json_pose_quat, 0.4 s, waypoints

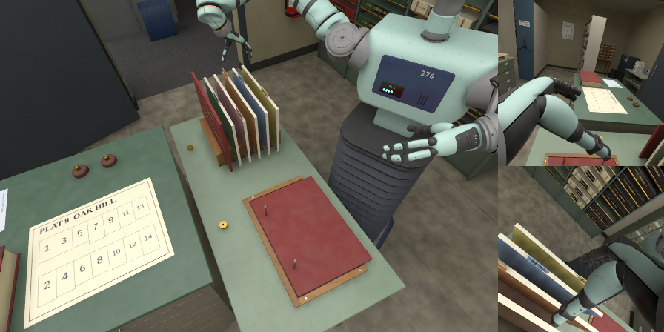R 194 -579 1208, 15 -9 -98, -85 49 -17, 81, tips 13 -11 103, 18 89 104, 3 90 105. L 408 76 1346, -5 -85 -53, -98 13 -12, 81, tips 13 10 103, 18 -89 104, 3 -89 105. Base. Camera 840 115 1736, -42 -46 -78, -65 75 -9
{"right": {"position": [0.194, -0.579, 1.208], "rotation": [0.043, -0.499, 0.862, -0.076], "gripper": 0.081, "thumb": [0.013, -0.011, 0.103], "index": [0.018, 0.089, 0.104], "middle": [0.003, 0.090, 0.105]}, "left": {"position": [0.408, 0.076, 1.346], "rotation": [0.327, 0.552, -0.679, 0.358], "gripper": 0.081, "thumb": [0.013, 0.010, 0.103], "index": [0.018, -0.089, 0.104], "middle": [0.003, -0.089, 0.105]}, "base": [0.000, 0.000, 0.000]}

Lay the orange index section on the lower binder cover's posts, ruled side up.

{"right": {"position": [0.197, -0.580, 1.208], "rotation": [0.043, -0.497, 0.864, -0.075], "thumb": [0.013, -0.010, 0.103]}, "left": {"position": [0.411, 0.074, 1.345], "rotation": [0.328, 0.552, -0.678, 0.357]}, "base": [-0.014, -0.008, 0.073]}
